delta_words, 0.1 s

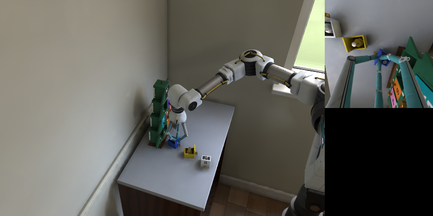R 62 1081 1034, 0 100 0, -76 0 65, 0, tips 0 -8 198, 4 3 199, -5 4 198. Base. Camera 1912, -1 64 77, 100 1 0

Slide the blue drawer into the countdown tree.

R right 4 up 13 away 4 ccw 3 open 12t500515494i483488491m516489492 B500500500
